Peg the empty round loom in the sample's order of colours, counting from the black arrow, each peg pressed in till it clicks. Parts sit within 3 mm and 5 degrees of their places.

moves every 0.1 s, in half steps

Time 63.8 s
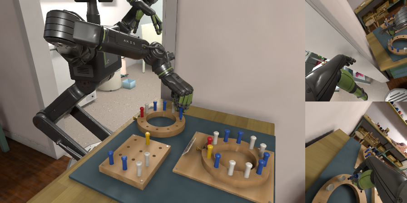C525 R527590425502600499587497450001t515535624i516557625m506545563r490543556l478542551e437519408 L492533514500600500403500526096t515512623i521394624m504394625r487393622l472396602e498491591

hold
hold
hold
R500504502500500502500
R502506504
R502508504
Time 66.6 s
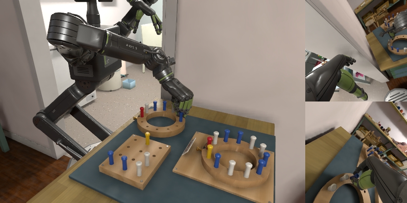C525 R528594425501600499587498450002t514535624i516558626m506545563r490543556l478542551e439520408 L492533514500600500403500526096t515512623i521394624m504394625r487393622l472396602e498491591

R498472504t500493500i499507499m500500502r500499502l500499501
R496446500t501494500i499508499m500498507r500497503l501498505
R478446483500502500500t501497500i500505500m500499504r500499505l500499503
R457462461500506500500i500501500m500499506r500499503l501498504
R441482443500506500500m500500505r500500502l501498503
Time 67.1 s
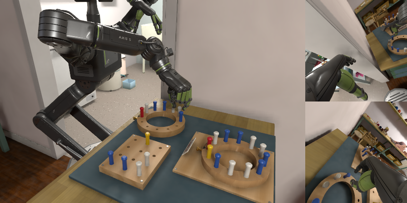C525 R523584421501600499585498448011t515529624i515566625m507544569r490541560l478540555e431519407 L492533514500600500403500526096t515512623i521394624m504394625r487393622l472396602e498491592

R433494432500506502500m500500505r500500502l501499503e414554470
R429500428500506502500r500500502e412570472
R427502428500506502500m500500502r500500502l500500502
R427502428500506500500r500500502
R427502428500506500500r500500502
